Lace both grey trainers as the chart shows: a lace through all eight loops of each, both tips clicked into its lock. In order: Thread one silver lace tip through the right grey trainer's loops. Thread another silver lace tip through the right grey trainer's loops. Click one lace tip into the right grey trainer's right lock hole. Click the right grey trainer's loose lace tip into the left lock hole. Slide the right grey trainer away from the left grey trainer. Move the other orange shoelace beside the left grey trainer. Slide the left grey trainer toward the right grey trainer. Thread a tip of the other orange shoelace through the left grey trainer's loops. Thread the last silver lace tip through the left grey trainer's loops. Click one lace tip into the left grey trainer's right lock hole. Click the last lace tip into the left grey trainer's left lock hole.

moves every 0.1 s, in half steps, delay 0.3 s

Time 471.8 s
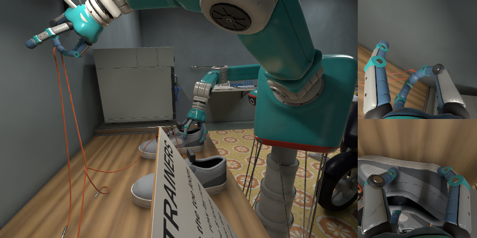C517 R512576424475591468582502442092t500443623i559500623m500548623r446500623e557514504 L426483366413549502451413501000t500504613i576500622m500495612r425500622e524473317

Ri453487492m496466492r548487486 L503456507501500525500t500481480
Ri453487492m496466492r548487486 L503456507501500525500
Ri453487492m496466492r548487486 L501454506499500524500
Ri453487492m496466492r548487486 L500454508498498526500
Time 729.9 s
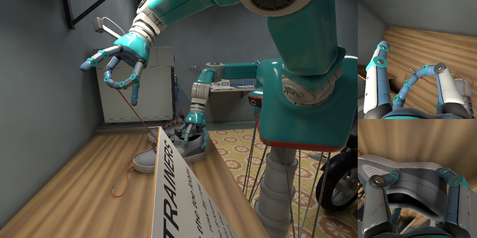C517 R511575407480592465589502455084t500449623i555500623m500546623r442500624e546510491 L463505344454577456417481553000t500506611i575500622m500493611r417500619e535468314

Rt501533493i450498487m512457484r535498496 L533588538499588451500
Rt501533493i451498488m512457485r535498497 L538600543500592447500t500491493m500515487e498520489
Rt501533493i451498488m512457485r535498497 L539602546501592445500t500489491m500517484
Rt501533493i450498487m512457485r535498497 L536602547501592445500t500488489i499500500m500519481
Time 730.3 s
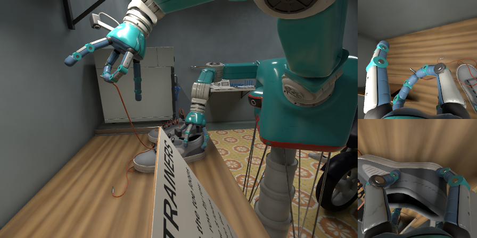C517 R511575407480592465589502455084t500449623i555500623m500546623r442500624e546510491 L463508346454584473442494581000t500506611i575500622m500493611r416500618e538471309

Rt501533493i450498487m512457485r535498497 L522602544501590451500t500486487m500521478
Rt501533493i451498488m512457485r535498497 L506600543500588460500t500487488m500520479
Rt501533493i451498488m512457485r535498497 L480590533498578476500t500486488m500521479
Rt501533493i451498487m512457484r535498497 L455584524498570489500t500485486m500523476e443530552
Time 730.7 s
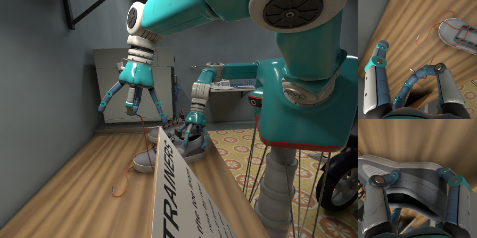C517 R511575407480592465589502455084t500449623i555500623m500546623r442500624e546510491 L471530356480598496506506600000t500506611i576500622m500493611r416500618e535475309

Rt501533493i450498487m512457485r535498497 L440582519499566496500m500522477e444534554
Rt501533493i451498488m512457485r535498497 L438582520500562500500t500488489m500519481
Rt501533493i450498487m512457485r535498497 L442580524500550500500t500486488m500521478
Rt501533493i451498488m512457485r535498497 L451574525500534500500t500485486m500523475
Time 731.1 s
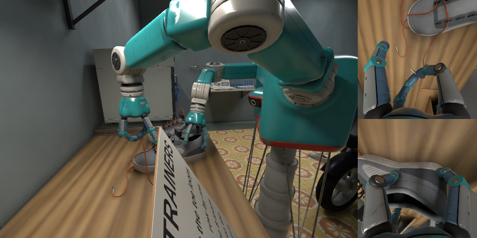C517 R511575407480592465589502455084t500449623i555500623m500546623r442500624e546510491 L466553365500600499566500575000t500506611i575500622m500493611r416500618e519484322

Rt501533493i451498488m512457485r535498497 L465554521501518503500t500484485m500524474
Rt501533493i451498487m512457484r535498497 L480534514t500486486m500522476
Rt501533493i450498487m512457485r535498497 L491514507t500487488m500521479
Rt501533493i451498488m512457485r535498497 Lt500491492i498500501m500516485r501500501
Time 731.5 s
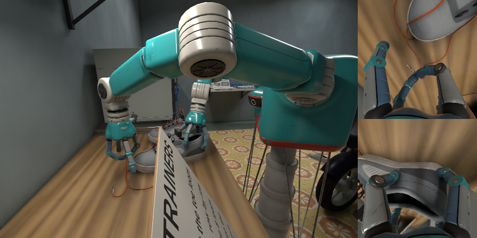C517 R511575407480592465589502455084t500449623i555500623m500546623r442500624e547510491 L455570370501600500586499551000t500506611i575500622m500493611r416500618e511494332

Rt501533493i451498488m512457485r535498497 Lt500493495m500513489
Rt501533493i450498487m512457485r535498497 L503498499i499500501r500500499
Rt501533493i451498487m512457485r535498497 L501500498i501500500
Rt501533493i451498488m512457485r535498497 L497512497
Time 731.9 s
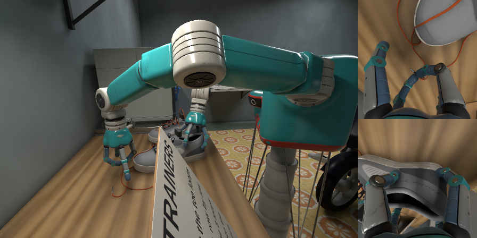C517 R511575407480592465589502455084t500449623i555500623m500546623r442500624e547510491 L452573371500600500587500550000t500506611i575500622m500493611r416500618e510496334

Rt501533493i450498487m512457485r535498497 L493528495
Rt501533493i450498487m512457485r535498497 L491546497
Rt501533493i451498488m512457485r535498497 L491556497
Rt501533493i451498488m512457485r535498497 L495546496
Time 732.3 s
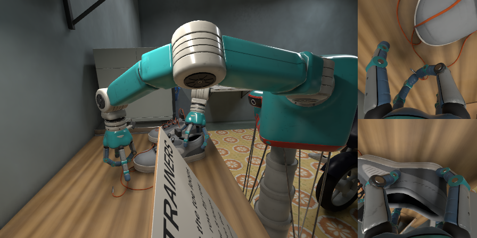C517 R511575407480592465589502455084t500449623i555500623m500546623r442500624e546510491 L452574371500600500587500550000t500506611i574500622m500493611r419500620e509496334

Rt501533493i451498488m512457485r535498497 L499528497t500495496m500510492r496500498
Rt501533493i451498488m512457485r535498497 L500510500500500500500t500498499m500504498r499500499
Rt501533493i450498487m512457485r535498497 L502504501t500501500m500499500r501500500
Rt501533493i450498487m512457485r535498497 Lt500502500m500498500r501500501
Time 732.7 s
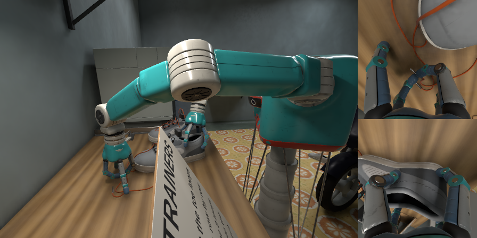C517 R511575407480592465589502455084t500449623i555500623m500546623r442500624e546510491 L450585370500600500587500550000t500506611i575500622m500493611r420500620e508503336

Rt501533493i451498488m512457485r535498497 Lt500504500m500496500
Rt501533493i451498488m512457485r535498497 Lt500505500m500495500
Rt501533493i451498487m512457485r535498497 Lt500505500i508500496m500494500r494500496
Rt501533493i450498487m512457485r535498497 Li516500490m500496500r489500492
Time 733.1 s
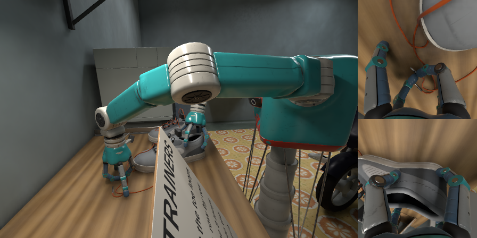C517 R511575407480592465589502455084t500449623i555500623m500546623r442500624e546510491 L450586370499600501587500550001t500507611i575500622m500493611r420500620e507504336

Rt501533493i451498488m512457485r535498497 Li515500491r490500493
Rt501533493i451498488m512457485r535498497 Li515500490r490500492
Rt501533493i451498488m512457485r535498497 L503498499
Rt501533493i450498487m512457485r535498497 L505502491i505500496r496500497
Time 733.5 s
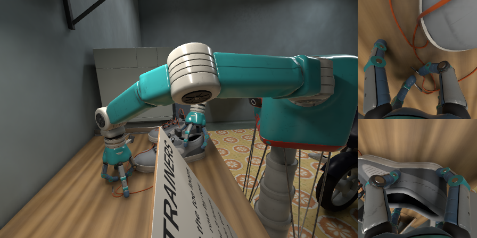C517 R511575407480592465589502455084t500449623i555500623m500546623r442500624e546510491 L450587370499600501587500550013t500513611i582500619m500487611r415500617e507504336

Rt501534493i451498487m512457485r535498497 L508508484
Rt501533493i450498487m512457485r535498497 L507510486r497500497
Rt501533493i451498488m512457485r535498497 L504508495
Rt501534493i451498487m512457485r535497497 Lt500501500
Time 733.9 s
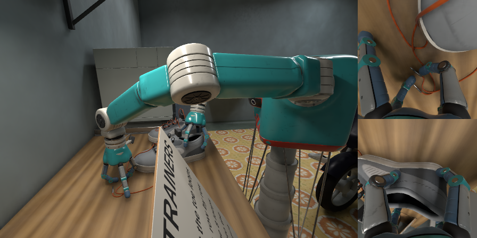C517 R511575407480592465589502455084t500449623i555500623m500546623r442500624e546510491 L451587370500600500587500550014t500513611i596500609m500486611r407500611e508504336

Rt501534493i450498487m512457485r535497497
Rt501534493i451498487m512457485r535497497
Rt501533493i451498488m512457485r535497497
Rt501533493i451498487m512457485r535497497
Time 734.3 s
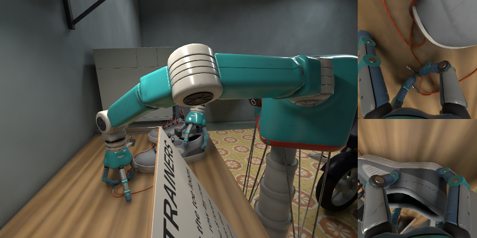C517 R511575407480592465589502455084t500449623i555500623m500546623r442500624e546510491 L451589368500600500587500550013t500513610i596500608m500486611r404500609e508505335

Rt501534493i451498487m512457485r535497497 Lt500502502m500499501
Rt501534493i451498487m512457485r535497497
Rt501534493i451498487m512457485r535497497
Rt501534493i451498487m512457485r535497497
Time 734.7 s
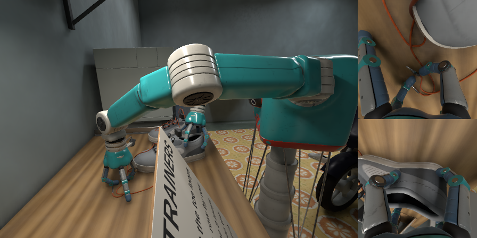C517 R511575407480592465589502455084t500449623i555500623m500546623r442500624e546510491 L451589368500600500587500550014t500513610i596500608m500487610r404500608e508505335

Rt501534493i451498487m512457485r535497497 Lt500496501m500504501
Rt501534493i451498487m512457485r535497497
Rt501534493i450498487m512457485r535497497 Lt500496501m500504501
Rt501534493i450498487m512457485r535497497 Lt500496500m500505500
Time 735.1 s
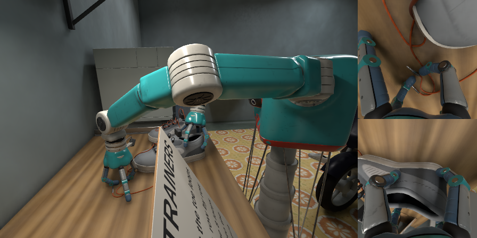C517 R511575407480592465589502455084t500449623i555500623m500546623r442500624e546510491 L451589368500600500587500550014t500513610i596500608m500487610r404500608e508505335

Rt501534493i451498488m512457485r535497497 Lt500496500m500505500
Rt501534493i451498488m512457485r535497497 Lt500496501
Rt501534493i450498487m512457485r535497497 Lt500497498i499500501m500505497r500500501
Rt501534493i450498487m512457485r535497497 Lt500497498i498500502m500506496r502500502
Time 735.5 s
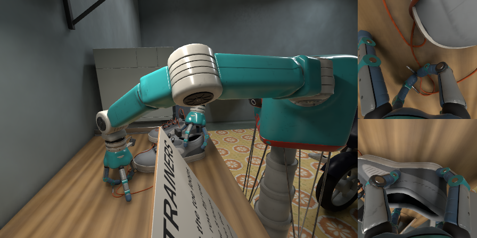C517 R511575407480592465589502455084t500449623i555500623m500546623r442500624e546510491 L451589368500600500587500550003t500508610i596500608m500492611r404500608e508505335

Rt501534493i451498488m512457485r535497497 L501502496r504500503
Rt501534493i451498488m512457485r535497497 L501496496i498500502r503500502
Rt501534493i451498487m512457485r535497497 L501490498
Rt501534493i451498488m512457485r535497497 L500486500
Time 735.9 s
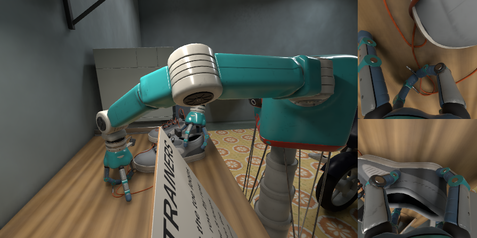C517 R511575407480592465589502455084t500449623i555500623m500546623r442500624e546510491 L451589368500600500587500550000t500506610i595500609m500493610r405500610e508505335

Rt501534493i451498488m512457485r535497497 L500478500t500496497i499500501m500507495r498500498
Rt501534493i451498487m512457485r535497497 L500472500e501478503
Rt501534493i451498487m512457485r535497497 L500466500t500495496i498500501m500509494r498500498e502478501
Rt501534493i450498487m512457485r535497497 L502464501
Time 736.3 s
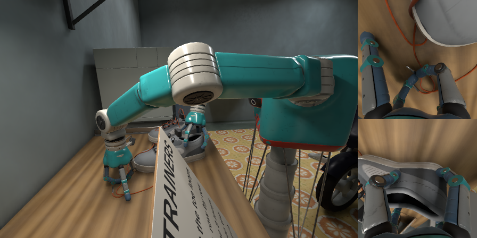C517 R511575407480592465589502455084t500449623i555500623m500546623r442500624e546510491 L451587368500600500587500550000t500507611i594500611m500493611r410500614e508504335

Rt501534493i451498488m512457485r535497497 L503472499t500493495i499500501m500511492
Rt501534493i451498488m512457485r535497497 L501484498i496500503r497500498
Rt501534493i451498487m512457485r535497497 Lt500492494m500512491
Rt501534493i450498487m512457485r535497497 Li497500502m500513490r498500498
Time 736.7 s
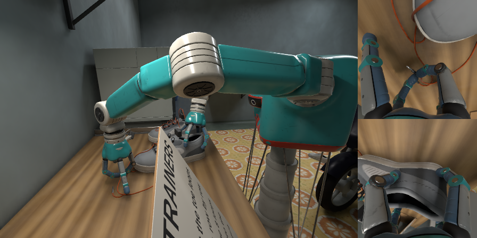C517 R511575407480592465589502455084t500449623i555500623m500546623r442500624e546510491 L452581368500600500587500550000t500507611i591500612m500493611r412500615e509500334

Rt501534493i451498487m512457485r535497497 Lt500491493i497500502m500514489
Rt501534493i451498488m512457485r535497497 L502492501
Rt501534493i451498488m512457485r535497497 L504478501500502500500t500490492i497500502m500515487r503500502
Rt501534493i451498488m512457485r535497497 L504456501500504500500m500516487r505500504
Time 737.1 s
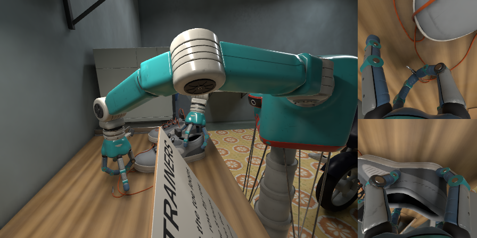C517 R511575407480592465589502455084t500449623i555500623m500546623r442500624e546510491 L452579368500600500587500550000t500506611i588500615m500493611r410500614e509499334

Rt501534493i450498487m512457485r535497497 L506430502500506500500t500490491i497500501m500517486r506500504
Rt501534493i451498488m512457485r535497497 L515416505501506498500t500489491i498500501m500517485r503500502
Rt501534493i451498487m512457485r535497497 L526414510500508494500t500489490i498500501m500518484
Rt501534493i451498487m512457485r535497497 L541430517502508488500t500488490m500518483r501500501
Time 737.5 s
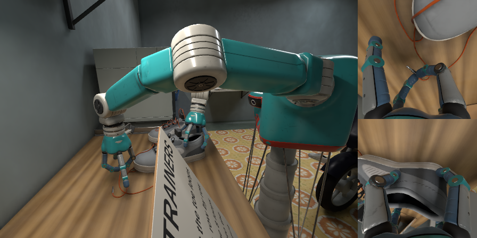C517 R511575407480592465589502455084t500449623i555500623m500546623r442500624e546510491 L452575368500600500587500548000t500506611i586500617m500493611r412500615e510497333

Rt501534493i451498487m512457485r535497497 L561454526505506481500
Rt501534493i451498487m512457485r535497497 L578474530506506472500t500487489i498500501m500520482e508482495
Rt501534493i451498488m512457485r535497497 L587484536505506468500t500486488i497500502m500521481r499500499
Rt501534493i450498487m512457485r535497497 L584494543503508467500
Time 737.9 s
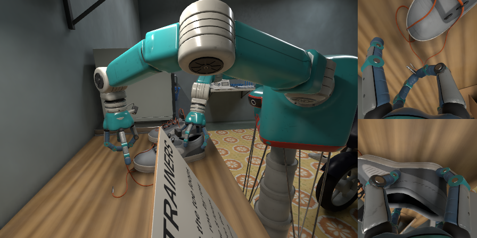C517 R511575407480592465589502455084t500449623i555500623m500546623r442500624e546510491 L459558371506600501590494543000t500506611i583500618m500493611r415500618e514488329

Rt501534493i450498487m512457485r535497497 L572504547499510468500t500485487i498500501m500522479r499500499
Rt501534493i451498488m512457485r535497497 L554514551494514470500t500485486i498500501m500523477r502500501
Rt501534493i451498488m512457485r535497497 L538522554491516473500t500484485i498500501m500524476r504500502
Rt501534493i451498487m512457485r535497497 L525522547491514478500
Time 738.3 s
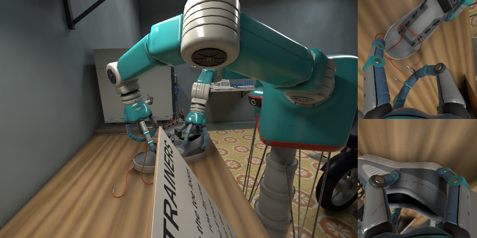C517 R511575407480592465589502455084t500449623i555500623m500546623r442500624e546510491 L477555380528596503589473537000t500506611i581500619m500493612r416500618e513487331

Rt501534493i450498487m512457485r535497497 L516516531493510485500t500483484i498500501m500525474r504500502
Rt501534493i450498487m512457485r535497497 L510508519497506490500t500483483i498500501m500525473r504500502
Rt501534493i451498487m512457485r535497497 Li498500501r504500502
Rt501534493i451497488m512457485r535497497 L502498501500500500500
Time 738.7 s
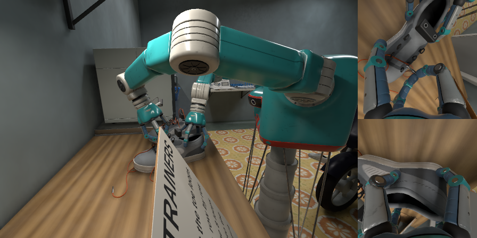C517 R511575407480592465589502455084t500449623i555500623m500546623r442500624e546510491 L485559390545589493586459530000t500506611i579500620m500493612r419500619e508492343

Rt501534493i451497487m512457485r535497497
Rt501534493i451497488m512457485r535497497 Li498500501r502500501
Rt501534493i450497487m512457485r535497497 L500498500
Rt501534493i451497487m512457485r535497497 L501502504
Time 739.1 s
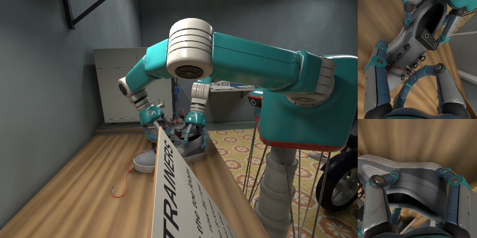C517 R511575407480592465589502455084t500449623i555500623m500546623r442500624e546510491 L486560391547588491585457529000t500506611i577500621m500493612r422500621e507492345

Rt501534493i451497487m512457485r535497497 L501506509498502499500
Rt501534493i451497488m512457485r535497497 L504510512496502499500e495504519
Rt501534493i451497488m512457485r535497497 L504510512496502499500e494504521
Rt501534493i451497488m512457485r535497497 L502508511e496502518
Rt501534493i451497487m512458485r535497497 L502504507498500499500
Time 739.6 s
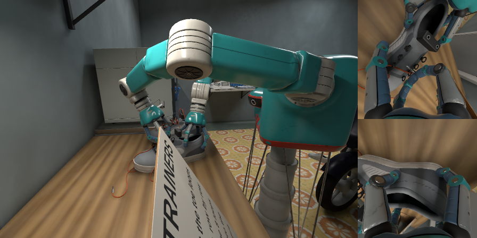C517 R511575407480592465589502455084t500449623i555500623m500546623r442500624e546510491 L486561392547588491585457529000t500506611i575500622m500493612r424500622e507493346

Rt501534493i450497487m512458485r535497497
Rt501534493i451497487m512458485r535497497
Rt501534493i451497487m512457485r535497497
Ri451497487m512458485r535497496
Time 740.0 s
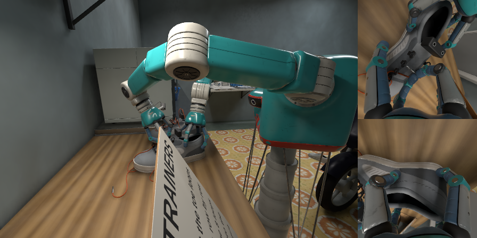C517 R511575407480592465589502455084t500449623i555500623m500546623r442500624e546510491 L486563395548587489585457529000t500506611i575500622m500493612r424500622e506493349

Rt501534493i451497487m512458485r535497497 L501500503
Rt501534493i451497487m512458485r535497497 L500502506
Rt501534493i451497487m512458485r535497497 L498504512
Rt501534493i451497487m512458485r535497497 L499504515502498501500
Rt501534493i451497487m512458485r535497497 L501504515504498501500
Rt501534493i450497487m512458485r535497497 L500504513
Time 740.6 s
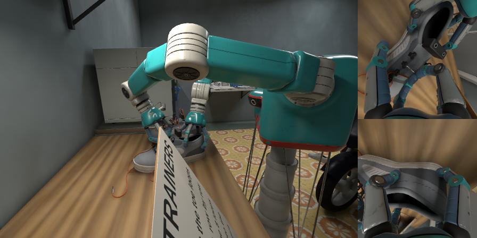C517 R511575407480592465589502455084t500449623i555500623m500546623r442500624e546510491 L486564396548587488585457530000t500506611i575500622m500493612r424500622e505494351

Ri451497487m512458485r535497496 L498502512
Ri451497487m512458485r535497496 L497498508502498501500
Ri450497486m512458485r535497496 L499496504507494505500
Rt501534493i449497486m512458485r535497497 L499496502514490507500
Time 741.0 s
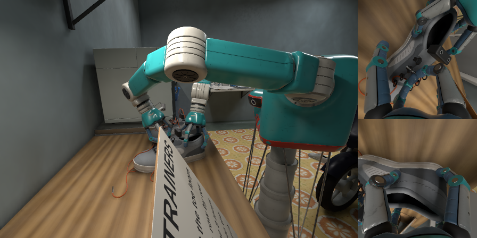C517 R511575407480592465589502455084t500449623i555500623m500546623r442500624e546510491 L486565399548587490585457530000t500505611i575500622m500493612r424500622e505495352

Rt501534493i449497486m512458485r535497497 L499498504520486509500
Rt501534493i451497487m512458485r535497497 L501500504523484508500
Ri451497487m512458485r535497496 L501500503519486507500
Ri451497487m512458485r535497496
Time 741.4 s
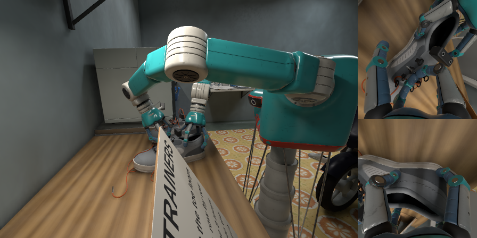C517 R511575407480592465589502455084t500449623i555500623m500546623r442500623e546510491 L485565400545589499585458531000t500505611i575500622m500493612r424500622e506494347

Ri451497487m512458485r535497496 L502498501
Rt501534493i451497487m512458485r535497497
Rt501534493i450497487m512458486r535497497
Rt501534493i450497487m512458485r535497497
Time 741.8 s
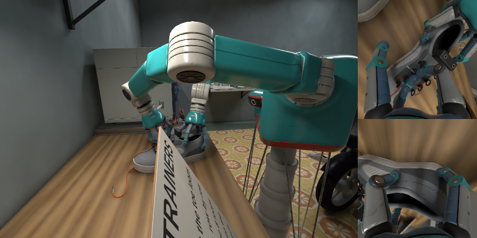C517 R511575407480592465589502455084t500449623i555500623m500546623r442500623e546510491 L485565401541591511584458534000t500505611i575500622m500493612r424500622e507494342

Rt501534492i451497487m512458485r535497496
Rt501534493i451497487m512458485r535497497 Lt500485485i502500499m500524476r499500499
Rt501534493i451497487m512458485r535497497 L503498499502498501500t500493492i510500495m500514487r491500495
Rt501534493i451497487m512458485r535497497 L503498497t500503498i516500490m500499497r485500492
Rt501534493i450497487m512458486r535497497 Lt500507500i514500491m500494500r485500491
Ri451497487m512458485r535497496 L502498494t500508501i511500492m500493500r489500492
Rt501534492i451497487m512458485r535497496 L503500491i508500494r493500494
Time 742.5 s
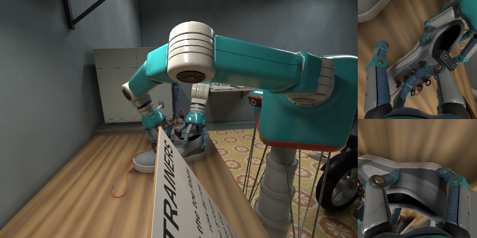C517 R511575407480592465589502455084t500449623i555500623m500546623r442500623e546510491 L485565401541591512584458534000t500506611i578500621m500493612r422500621e507494341

Rt501534493i451497487m512458485r535497497 L505502487t500502500m500497500r495500496
Ri451497487m512458485r535497496 L504502489m500499500
Ri451497487m512458485r535497496 L503500492t500499500
Rt501534492i451497487m512458485r535497496
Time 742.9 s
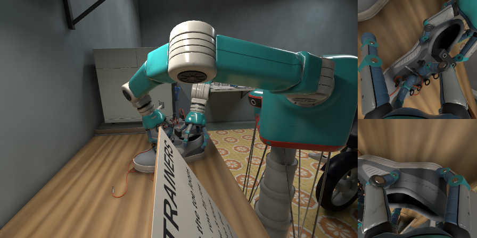C517 R511575407480592465589502455084t500449623i555500623m500546623r442500623e546510491 L486566400541591512584458534013t500514611i594500611m500487611r407500611e508494340

Rt501534493i451497487m512458485r535497497 L503498497
Ri451497487m512458485r535497496 L503498499
Rt501534493i451497487m512458485r535497497
Rt501534492i451497487m512458485r535497496
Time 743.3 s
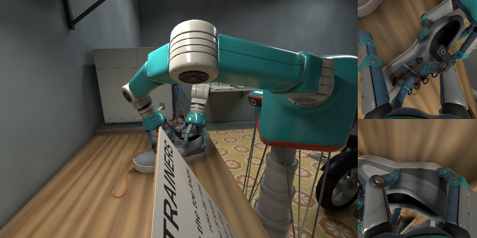C517 R511575407480592465589502455084t500449623i555500623m500546623r442500623e546510491 L486566398541591512584458534013t500513611i596500608m500487611r404500608e508494339

Rt501534492i451497487m512458485r535497496
Ri451497487m512458485r535497496 Lt500495500m500505500
Rt501534493i451497488m512458486r535497497
Rt501534493i451497487m512458485r535497497 Lt500495500m500505500
Rt501534493i451497487m512458485r535497497 Lt500495500m500505500
Rt501534493i451497487m512458485r535497497 Lt500495500m500505500
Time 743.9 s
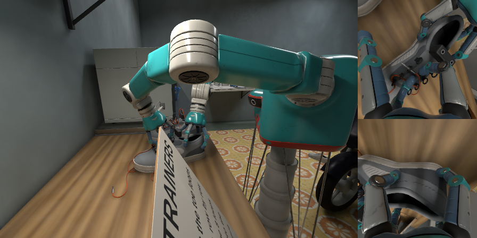C517 R511575407480592465589502455084t500449623i555500623m500546623r442500623e546510491 L487566398541591512584458534011t500512611i596500608m500487611r404500608e508494339

Ri451497487m512458485r535497496 Lt500494500m500505500
Ri451497487m512458485r535497496 Lt500494499m500507501
Ri451497487m512458485r535497496 Lt500495496m500507495
Ri451497487m512458485r535497496 Lt500487489i498500502m500519484r502500502
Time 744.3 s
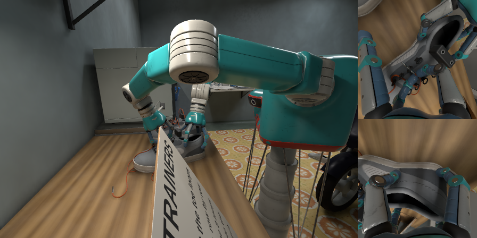C517 R511575407480592465589502455084t500449623i555500623m500546623r442500623e546510491 L487566398541591512584458534000t500506612i596500608m500492612r404500608e508494339

Rt501534493i451497487m512458485r535497497 Lt500482482i495500504m500526472r505500504
Rt501534493i451497487m512458486r535497497 Lt500485487i493500505m500522479r506500505
Rt501534493i451497487m512458485r535497497 L499496502t500489491i495500504m500517486r505500504
Rt501534493i451497487m512458485r535497497 L499496504t500491493i495500504m500515489r505500504
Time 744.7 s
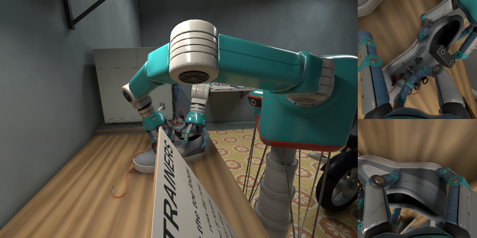C517 R511575407480592465589502455084t500449623i555500623m500546623r442500623e546510491 L487566398541591512584458534000t500502611i596500609m500495612r404500609e508494339

Ri451497487m512458485r535497496 L497494508i494500504m500515488r505500504
Rt501534493i451497487m512458486r535497497 L497494509t500490491m500516486r506500504
Ri451497487m512458485r535497496 L496496511i494500504m500517486r504500503
Rt501534493i450497487m512458486r535497497 Lt500489490i494500503m500517485
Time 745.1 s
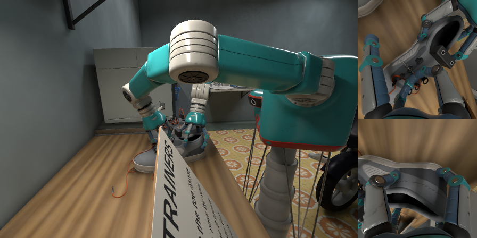C517 R511575407480592465589502455084t500449623i555500623m500546623r442500623e546510491 L486566398541591512584458534000t500502612i590500614m500495613r410500614e508494339

Rt501534493i450497487m512458486r535497497 L499498504i494500503m500518484r502500501
Rt501534493i451497487m512458485r535497497 Li496500502r501500500
Ri451497487m512458485r535497496 Lt500490491i496500502m500516486
Rt501534493i451497487m512458485r535497497 Lt500490492i496500502m500516487r503500501
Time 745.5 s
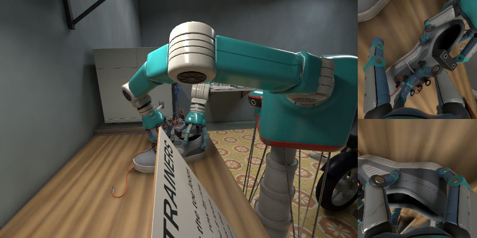C517 R511575407480592465589502455084t500449623i555500623m500546623r442500623e546510491 L486566400541591512584458534000t500502612i582500619m500495613r415500618e508495341

Rt501534493i451497487m512458486r535497497 Lr505500503
Rt501534493i451497487m512458486r535497497 Lr506500503
Rt501534493i451497487m512458486r535497497
Rt501534493i451497487m512458486r535497497
